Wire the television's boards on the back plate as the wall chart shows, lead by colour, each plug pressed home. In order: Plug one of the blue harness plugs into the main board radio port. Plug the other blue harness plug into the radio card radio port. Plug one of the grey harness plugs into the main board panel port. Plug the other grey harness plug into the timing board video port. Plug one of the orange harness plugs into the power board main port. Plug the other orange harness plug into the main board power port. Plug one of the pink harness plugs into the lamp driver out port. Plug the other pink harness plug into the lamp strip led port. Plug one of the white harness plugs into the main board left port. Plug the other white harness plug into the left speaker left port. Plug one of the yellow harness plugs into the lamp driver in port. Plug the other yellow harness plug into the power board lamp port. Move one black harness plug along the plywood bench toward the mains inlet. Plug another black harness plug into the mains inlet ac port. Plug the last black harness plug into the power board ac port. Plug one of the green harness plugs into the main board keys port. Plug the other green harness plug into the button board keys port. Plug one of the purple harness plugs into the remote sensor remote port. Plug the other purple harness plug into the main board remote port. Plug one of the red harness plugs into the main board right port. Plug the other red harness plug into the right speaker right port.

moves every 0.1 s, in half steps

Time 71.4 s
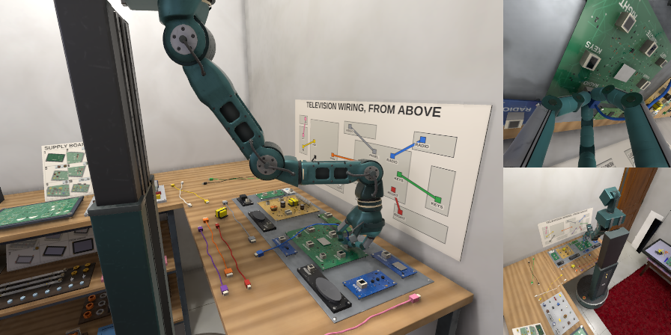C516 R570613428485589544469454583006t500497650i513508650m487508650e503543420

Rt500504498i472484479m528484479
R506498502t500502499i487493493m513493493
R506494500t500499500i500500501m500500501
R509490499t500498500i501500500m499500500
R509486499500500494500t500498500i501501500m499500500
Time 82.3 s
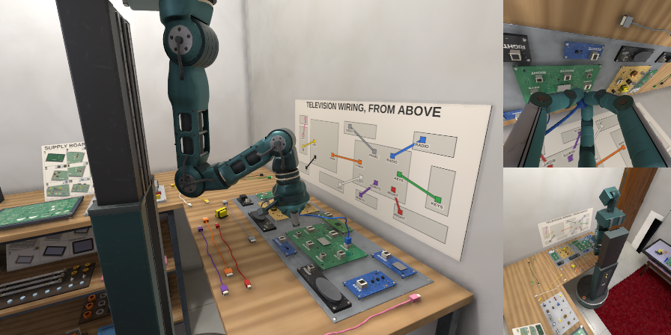C516 R527587425517582555496445584007t500485651i503502648m486508652e452556425

R532500495529560496500
R532500495530560498500
R532500495532558501500
R532500495531558503500
R531498496531558503500
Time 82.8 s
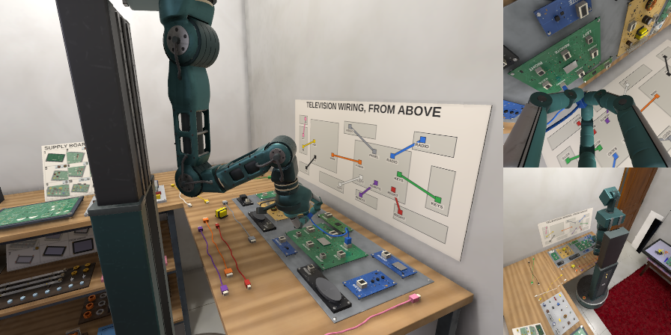C516 R537586425548567557535426557007t500485651i503502648m486508652e452556426

R531498496530558505500
R534498495531558507500
R534496495533556510500
R534496495533556510500
R534494493532556512500
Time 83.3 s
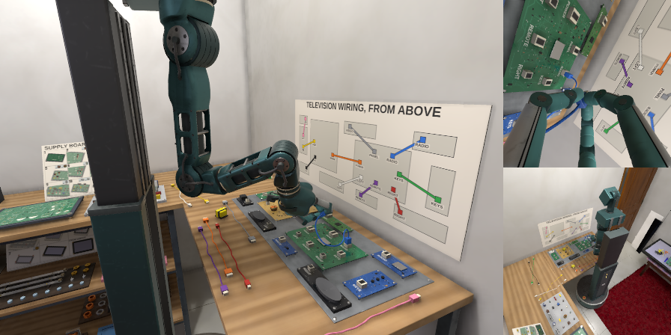C516 R547584425570557543558419511007t500485651i503502648m486508652e453556425

R534492493533556514500
R534490493534554517500
R534490493534554517500
R535488492534554519500
R533488491535554521500
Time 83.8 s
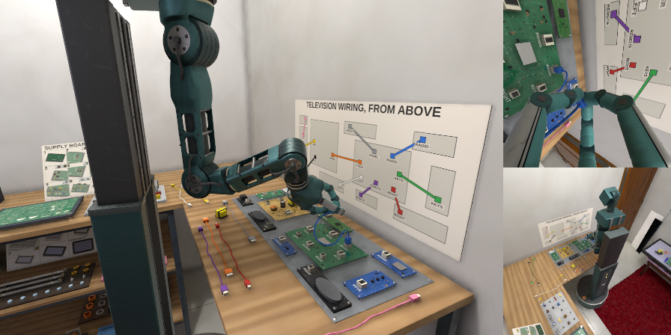C516 R558581423578558523562433458007t500485651i503502648m486508652e458556423

R533486491536552524500
R534484489535550526500
R534482489535548528500
R535482487534548529500
R535480487535548532500
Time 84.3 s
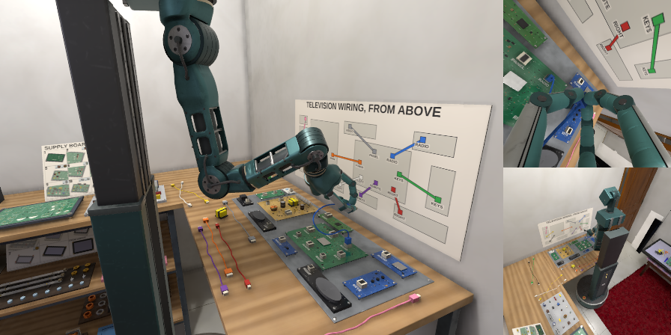C516 R567577421569571509545466418007t500485651i503502648m486508652e471555419

R535478487535546532500
R533474485536544535500
R532474482536542536500
R532472482535542538500
R531474484534540540500
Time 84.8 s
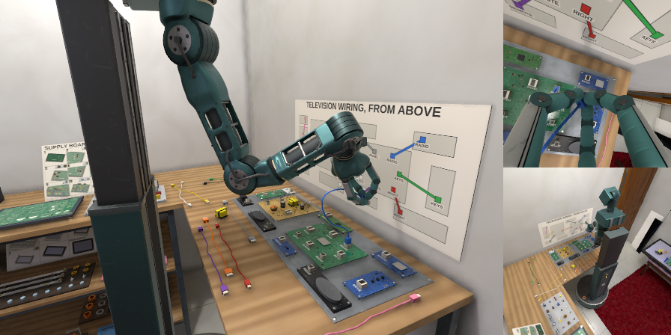C516 R576571418547588510514504401007t500485651i503502648m486508652e489549412

R530472483534540540500
R528472482536540541500
R528470482536540541500
R528470482536538541500
R526470482534536540500
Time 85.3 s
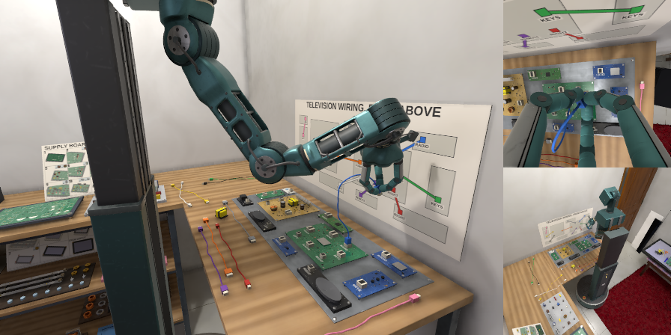C516 R584564415518594527473532409007t500485651i503502648m486508652e505539404

R523474483531534537500
R517478487527528531500
R512482490523524525500
R507486492517518519500
R503490497510512512500
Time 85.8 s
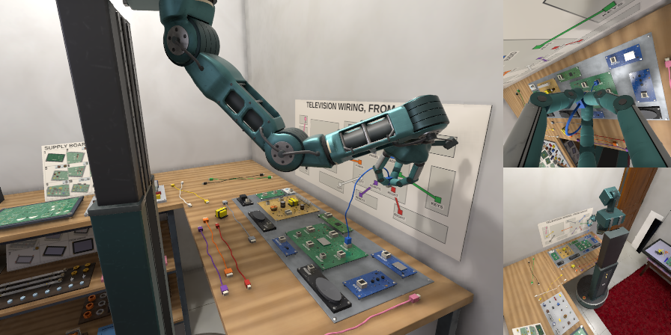C516 R589558412501589546443538427007t500485651i503502648m486508652e514530398

R499494497
R496498499502502501500
hold
hold
hold
R496504501e533474502
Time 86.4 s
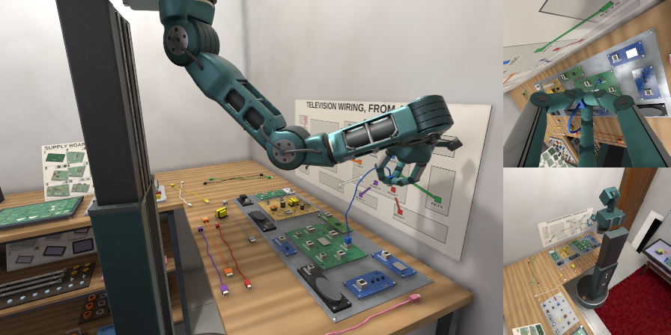C516 R589558412500588548440538430007t500485651i503502648m486508652e514530397

R496514501e533486502
R496528501e533498502
R496538501e532506501
R496548499e532510501
R494552500e532514501
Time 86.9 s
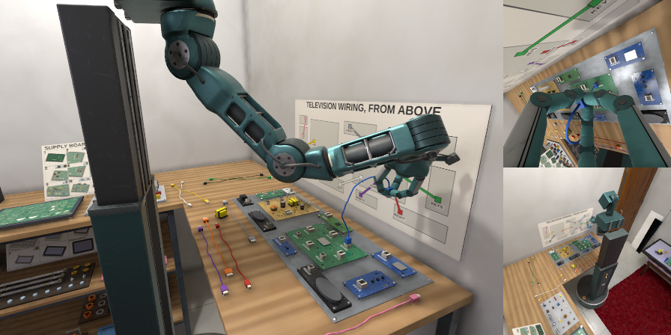C516 R589568412500588548440538429007t500485651i503502648m486508652e514537397

R494546500e532514501
R494542500e532512501
R496540501e532510501
R496538501e532510501
R496540501e532510501
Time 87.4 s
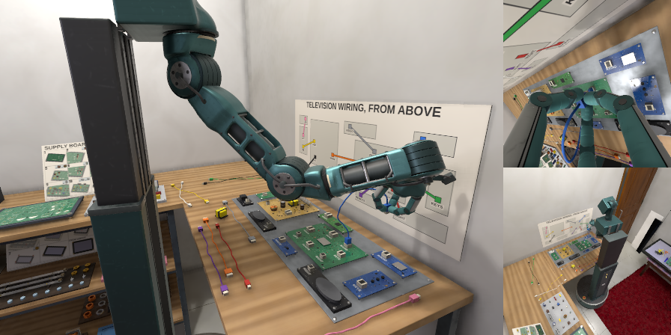C516 R589579412500588548440538429007t500485651i503502648m486508652e514548397

R496538499e532510501
R496538501e532512501
R496538501e532512501
R494540500e530512500
R494540500e530512500
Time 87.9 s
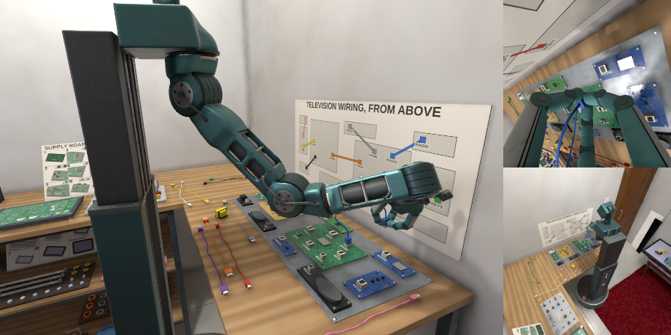C516 R589589412500588548440538429007t500485651i503502648m486508652e514559397

R496540501e530512500
R496538501e530512500
R496540499e530512500
R496540499e530514500
R496536501e530514500
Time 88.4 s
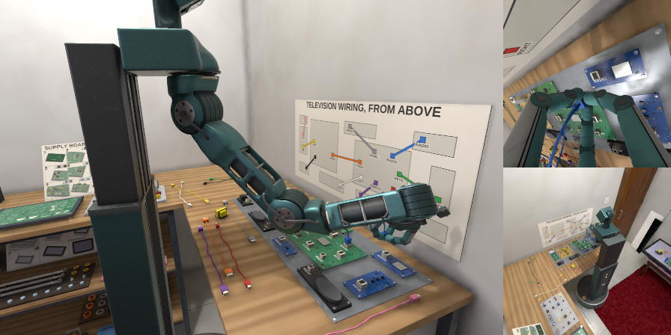C516 R589600412500588548440538429007t500485651i503502648m486508652e515569397

R496526501e530512500
R496514501e530498500
hold
hold
hold
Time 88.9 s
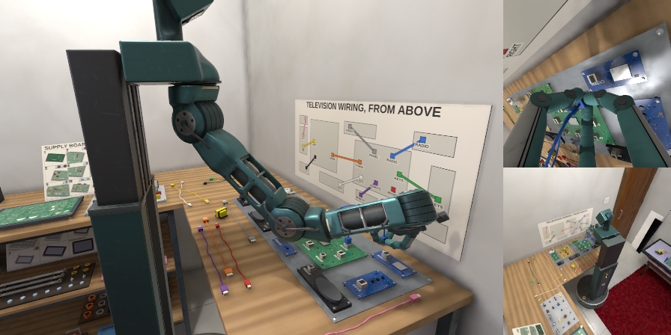C516 R589603412500588548440538429007t500485651i503502648m486508652e515575397

hold
hold
R499502502
R503504503500500500500
R504504506497500501500
R504504506
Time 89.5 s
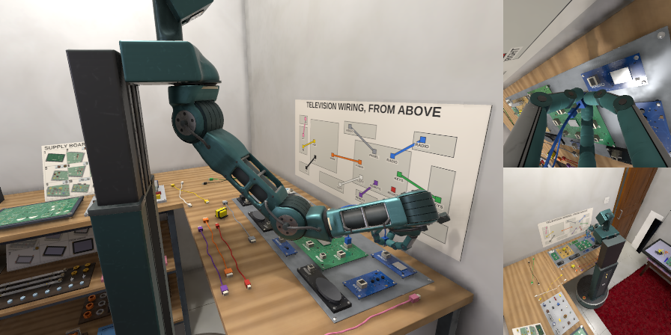C516 R591604413500588547440537429007t500485651i503502648m486508652e516574397

R506502507498500499500
R505504504496500499500
R501506503
R497508501
R496510501
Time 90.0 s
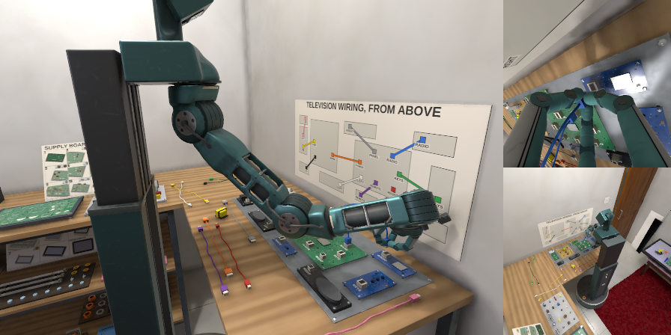C516 R592606413500589545440536428007t500485651i503502648m486508652e517573398

R496512501
R496512501
R496510501
R496510501
R494510500
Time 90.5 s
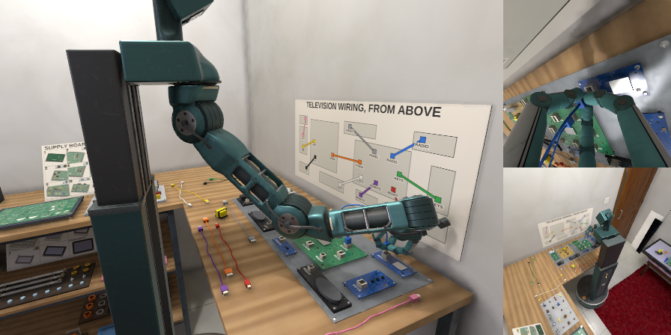C516 R593609413500589545441536428007t500485651i503502648m486508652e517573399

R494510500
hold
hold
hold
R496500501
R496500501502502501500
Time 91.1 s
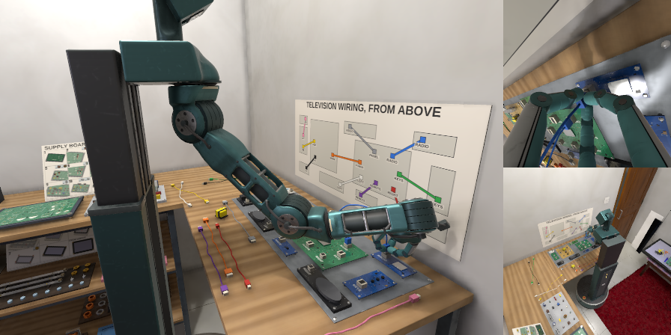C516 R593610413500589545440536428007t500485651i503502648m486508652e516574399

R496502501
R496502501
R495504502
R495506502
hold
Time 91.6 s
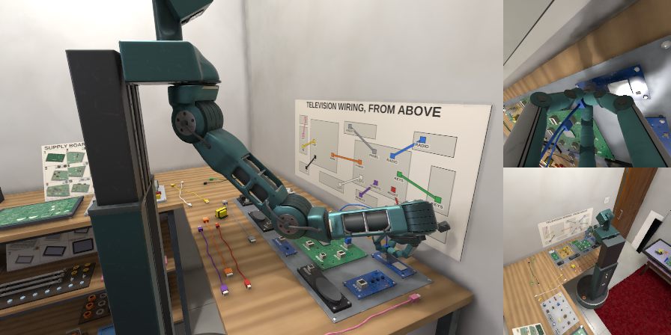C516 R593611413500589545440536429007t500485651i503502648m486508652e516574399

hold
hold
R495506502
R494510504498500499500
R493514506496500501500
R493518506496500501500
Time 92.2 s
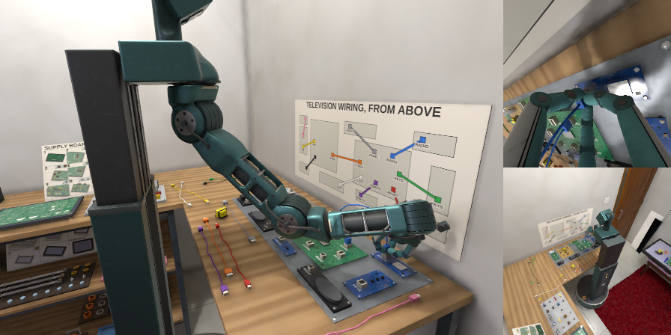C516 R593611413500590544440536428007t500485651i503502648m486508651e516574399

R493520506496500501500
R493522506496500501500
R493524506i499499500
R493524506497500501500i498499500
R495522507i497498500
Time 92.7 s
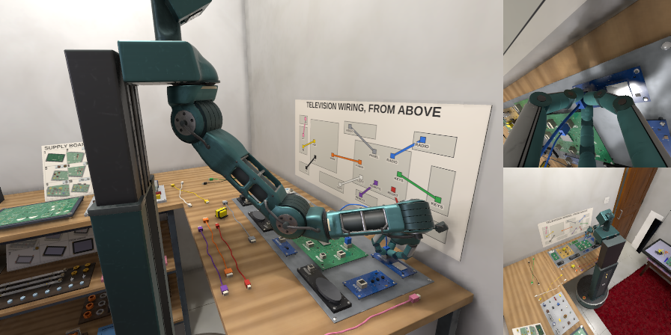C516 R593613414501591542440534427007t500485651i503502649m486508651e516574400

R493518508
R493518508i497498499
hold
R493518508499500502500
R493516506t500512494i500500499m516491491
R494510504t500502499i500500499m503498499
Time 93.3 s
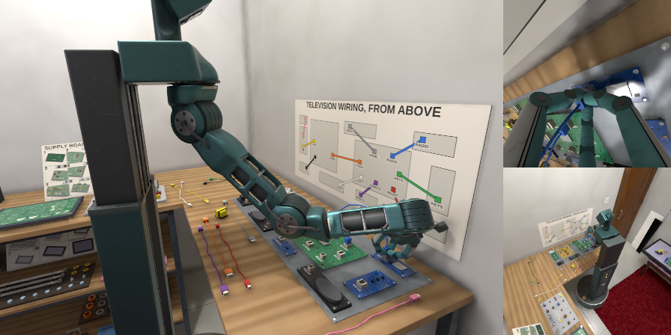C516 R593613413500591541440533427007t500485651i503502649m486508651e516574400

R492506504502500501500t500499500i501500500m499500500
R493502502503502499500t500499500i501501501m499501500
R493498502t500498500i502501501m499501500
R495494502t500498500i503502501m498501500
R496490501t500493500i512507501m494504500
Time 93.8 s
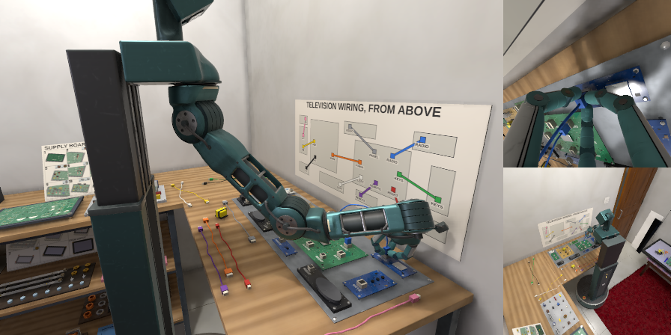C516 R593612414501591542440534428013t500481651i505503650m483510652e516575400

R495482496t500491501i519511502m493504501
R495472492t500494501i514508502m496502501
R494462487t500499501m500500501
R495450483i502501501
R496436477
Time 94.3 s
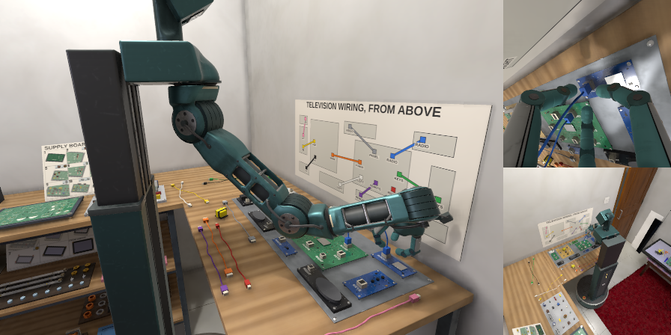C516 R593603411501591542440534428032t500475652i521512652m479512653e517573398

R494428475
R494432476
R495448483
R496472492
hold
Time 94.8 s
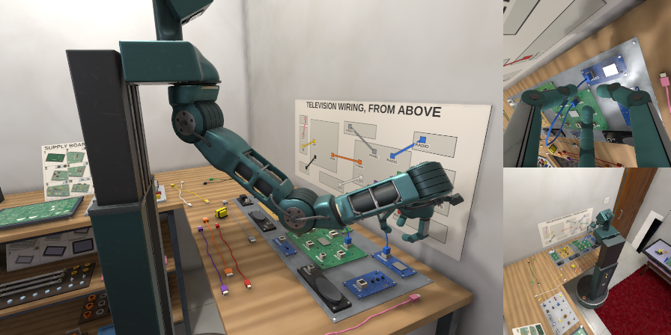C516 R593590406501591542440534428032t500475653i521512652m479512653e520567394

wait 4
R496500501
hold
hold
R496498501
R496490501e524462504
R496478501e524450504
R496466501e524438504
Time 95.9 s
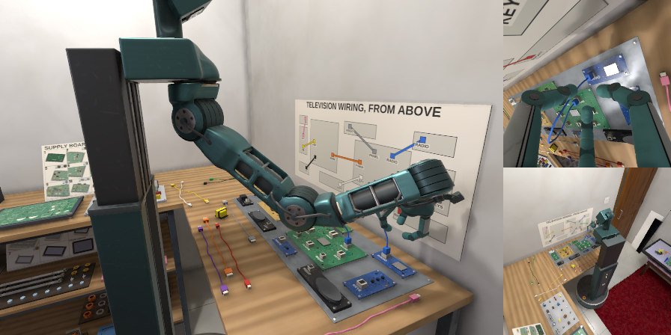C516 R593589406501591542440534428032t500475653i521512652m479512653e520565394

R494456500e524432504
R494446500e526426503
R496448501e526426503
R496454501e526428505
R496456501e526428505
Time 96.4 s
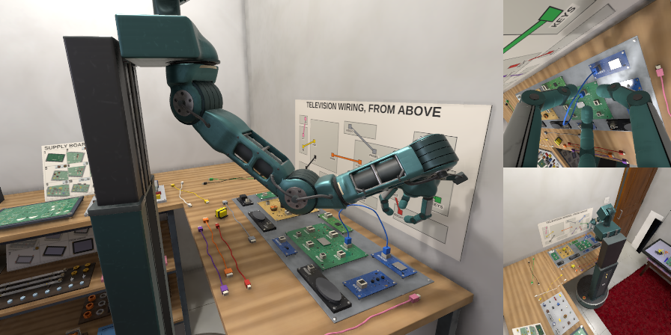C516 R593576406501591542440534428032t500475653i521512652m479512653e520554394

R496456501e526428505
R496454501e526428505
R496456501e526428505
R496456501e526428505
R496460499e526428505
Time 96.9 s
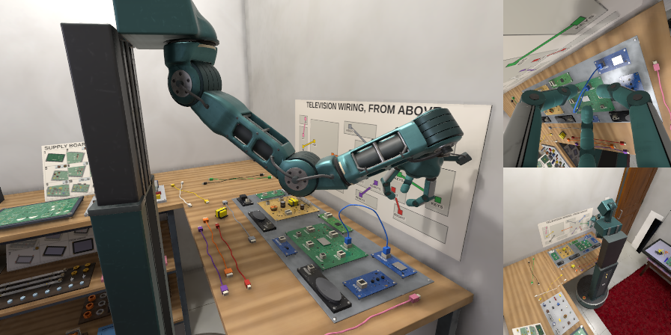C516 R593565406501591542440534428032t500475653i521512652m479512653e520543394

R494460500e526428505
R494456500e526426505
R496452501e526424505
R496454501e528424506
R496454501e526424505
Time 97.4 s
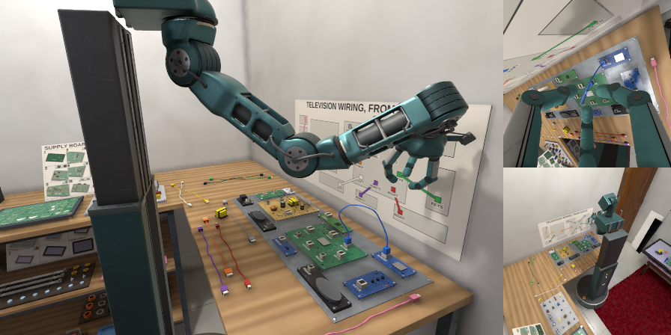C516 R593554406501591542440534428032t500475653i521512652m479512653e520532394

R496454501501500498500e526424505
R496458499e526424505
R494468498e526432505
R494482500e526446505
R496492501
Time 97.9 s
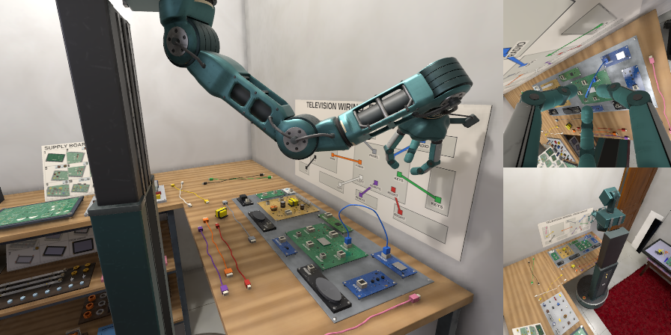C516 R593546406501591542440534427032t500475653i521512652m479512653e519523394

hold
hold
hold
hold
R481502512503496499500
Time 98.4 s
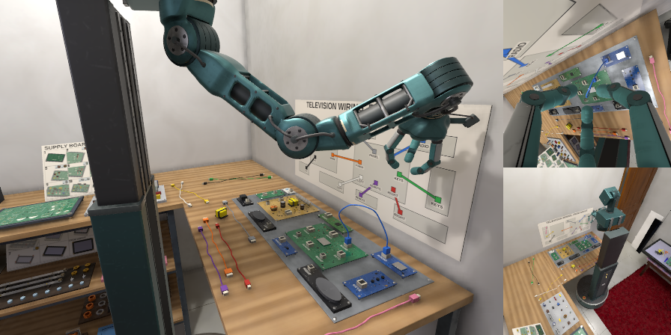C516 R593546407501591542440534427032t500475653i521512652m479512653e520523394

R464508527505492498500
R449516545508488496500
R439518556510484497500
R424526568513482498500
R417528576514480497500
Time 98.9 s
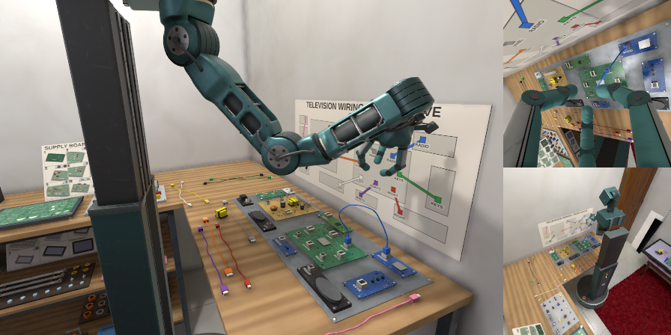C516 R578551421497588548451541423032t500475653i521512652m479512653e511533400

R411530580515478495500
R411530580514478497500
R409532580516478497500
R409530580516478497500
R408530581514478497500
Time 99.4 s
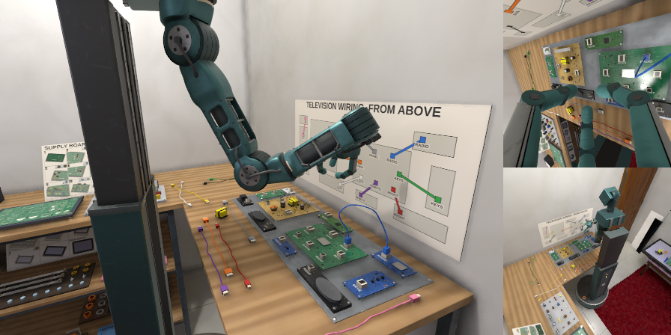C516 R555558442491581557468552421032t500475653i521512652m479512653e494547411

R411530580514478497500
R411532580514478497500
R409532580516478497500
R410532578515478495500
R410530578515480495500
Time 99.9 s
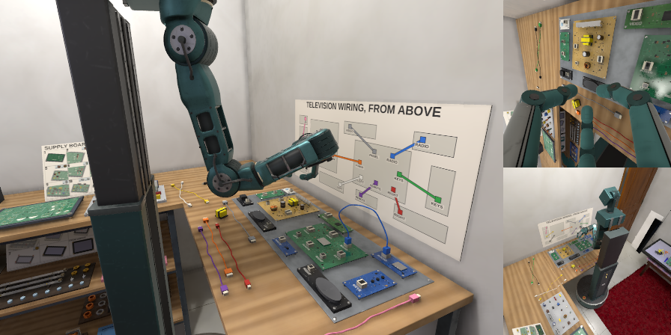C516 R532566464482575564486562423032t500475653i521512652m479512653e475554420

R410532578514480497500
R408534577514480497500
R408536577515480495500
R408536577513482494500
R410540576513482494500
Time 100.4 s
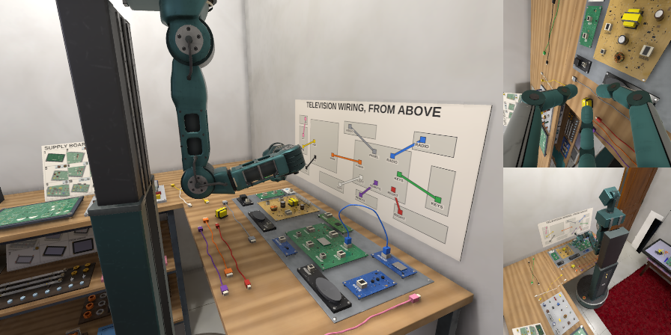C516 R509574484474569568502570429032t500475653i521512652m479512653e456556423

R411542574513482494500
R410548571513484494500
R410552571511486493500
R411560568512490491500
R415566565512492491500
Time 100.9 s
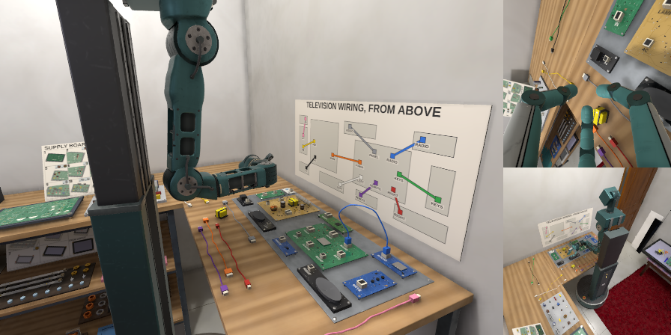C516 R487587502469564570515576437032t500475653i521512652m479512653e446555417

R417574559510496491500
R423576553508498490500
R435570544504500489500
R449560541503500491500
R467544537
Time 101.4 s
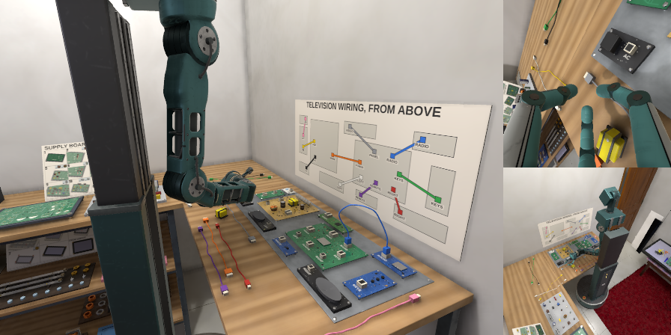C516 R470604514473563572522577441032t500475653i521512652m479512653e449555411

R480530531
R491514520
hold
hold
hold
